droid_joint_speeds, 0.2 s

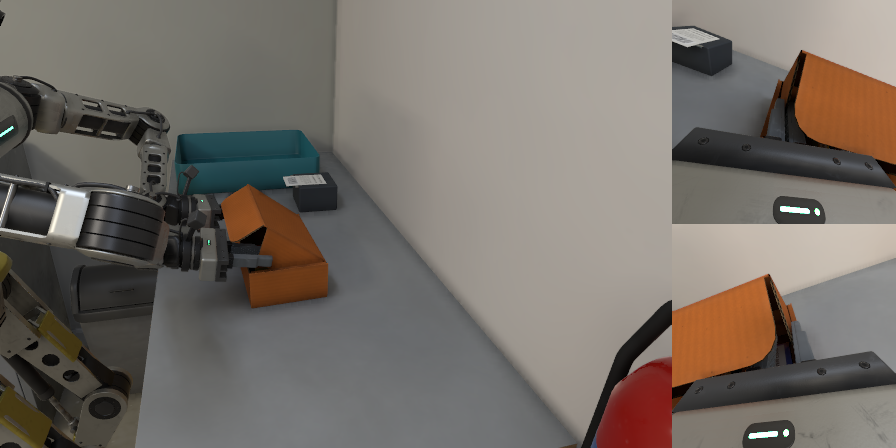R joints 83 18 -125 109 -9 -90 128, 520 -49 103, 98 5 -17, 4 -100 -9, 22. L joints 68 39 -109 118 -21 -92 115, 502 155 102, 97 14 -18, 16 -98 8, 2. Torso joints 390. Base. Camera 468 -862 562, 21 88 -43, 98 -21 3

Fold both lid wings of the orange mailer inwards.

[-0.05, 0.05, 0.01, 0.35, -0.06, -0.33, -0.08, 0.80, 0.00, 0.00, 0.00, 0.00, 0.00, 0.00, 0.00, 1.00, 0.000, 0.000, 0.000, 0.00]
